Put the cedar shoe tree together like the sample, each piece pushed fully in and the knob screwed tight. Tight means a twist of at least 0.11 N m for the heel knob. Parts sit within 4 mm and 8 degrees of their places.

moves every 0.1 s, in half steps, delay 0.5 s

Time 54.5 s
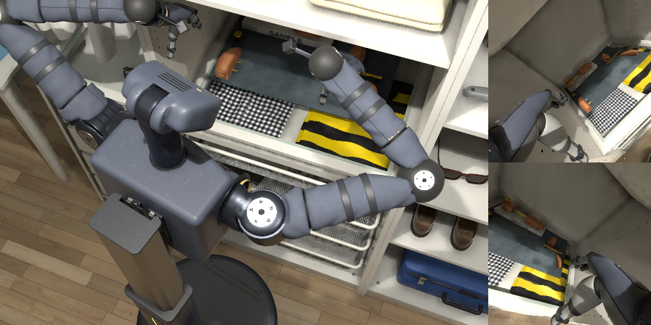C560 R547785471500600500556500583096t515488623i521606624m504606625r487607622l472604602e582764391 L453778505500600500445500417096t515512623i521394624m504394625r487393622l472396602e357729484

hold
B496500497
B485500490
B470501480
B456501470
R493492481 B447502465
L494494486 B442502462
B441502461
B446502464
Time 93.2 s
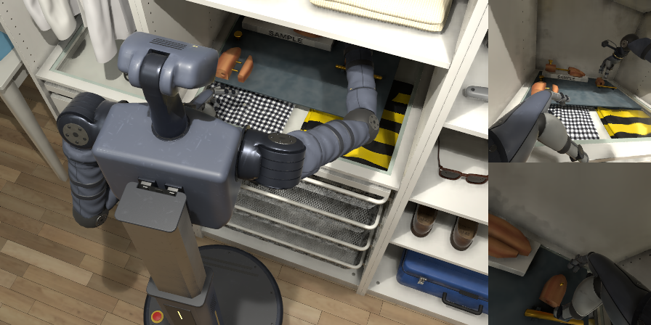C560 R578843555499600500556500583079t515500624i524594625m506593625r490540566l478539560e564809455 L478847497578562496482517403096t515512623i524395624m506394625r490460566l478461560e385847418

R501540504i500495500m500495500
R499538502t500505500i500495500m500495500
R500538500t500505500i500495500m500495500
R501532498t500505500i500495500m500495500
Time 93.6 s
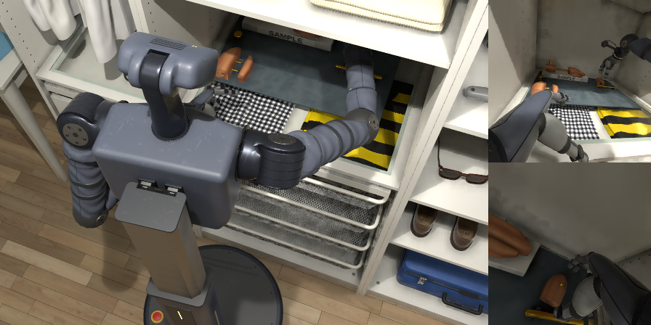C560 R578844555500600500556500583079t515500624i524594625m506593625r490540566l478539560e564809455 L478847497578562496482517403096t515512623i524395624m506394625r490460566l478461560e385847418

R501518498t500505500i500495500m500495500
R500506500t500501500i500499500m500499500
Rt500509500i500496500m500496499r500500499l501500499
Rt501517499i499493500m500493499r500500497l501500497
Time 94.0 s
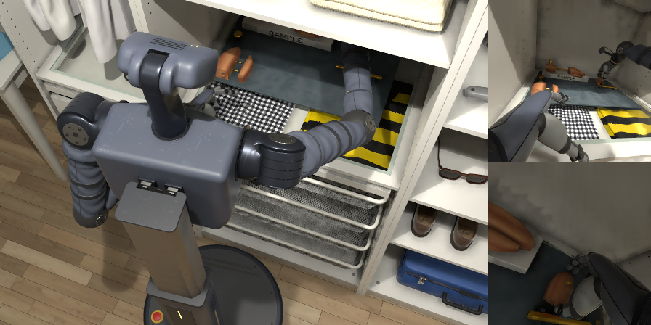C560 R578853555501600499556500583067t515506624i524588625m506587625r490540566l478539560e562812455 L478847497578562496482517403096t515512623i524395624m506394625r490460566l478461560e385847418

Rt501522498i499490499m500491498
Rr500500497l501500497
Rt501522498i499489500m500489499r500500497l501500498
Rl500500498
Rr500500497l500500498
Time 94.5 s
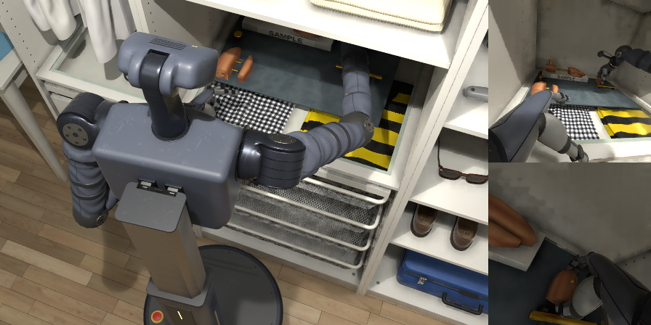C560 R578855555501600500556500583062t515508624i524585625m506585625r490540565l479539559e561813455 L478847497578562496482517403096t515512623i524395624m506394625r490460566l478461560e385847418

Re492508500
Rm499489498r500501497l500501498e479520502
Re469526506
Re467526507
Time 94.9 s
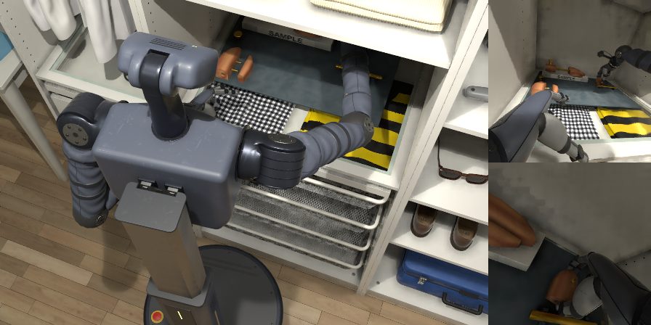C560 R578855555501600500556500583061t515509624i523585626m507585625r490540561l479539555e561813455 L478847497578562496482517403096t515512623i524395624m506394625r490460566l478461560e385847418

Rt502522498i500489499r499501499l500501498e464524509
Re464522509
hold
Rr500501499l500501500
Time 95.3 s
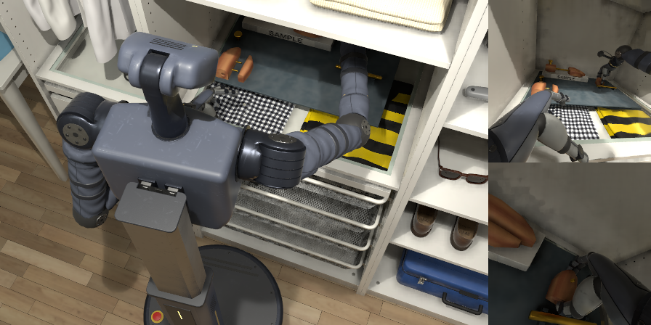C560 R578855555501600500556500583061t515509624i523585626m506584625r490541558l479540553e557816455 L478847497578562496482517403096t515512623i524395624m506394625r490460566l478461560e385847418

hold
hold
R500478500
R497454497500498500500
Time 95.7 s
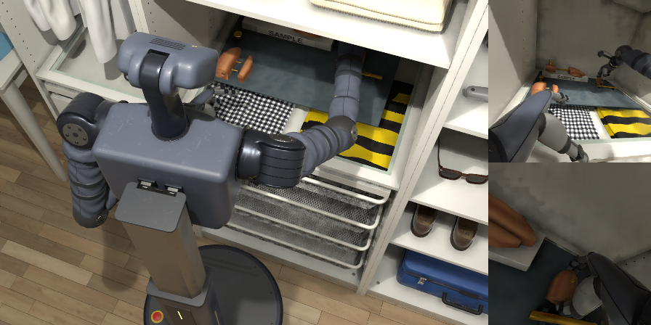C560 R578855555500600500556500583061t515509624i524584625m506584625r490542557l478541551e551820457 L478847497578562496482517403096t515512623i524395624m506394625r490460566l478461560e385847418

R485438486502488501500
R471442469500474500500e513510477
R452462447500456500500
R434484432500442500500
R426498423500434500500
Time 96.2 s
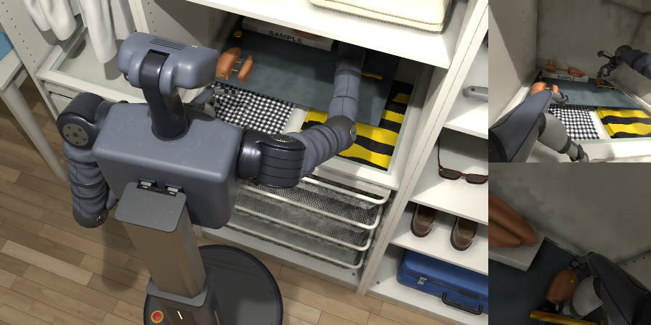C560 R578852555501600499556500583061t515509624i524584625m506584625r490542556l478542551e552819457 L478847497578562496482517403096t515512623i524395624m506394625r490460566l478461560e385847418

R426500423499432502500
R427500426498434501500
R430500431498438501500
R439500442499446502500
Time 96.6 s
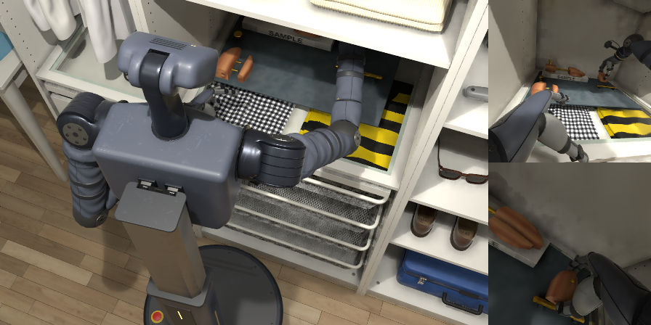C560 R570842547501600500535499594061t515509624i524584625m506584625r490542556l478542551e556824448 L478847497578562496482517403096t515512623i524395624m506394625r490460566l478461560e385847418

R448502448499454502500
R444502441498450501500
R432500431498440501500
R427500426500434500500
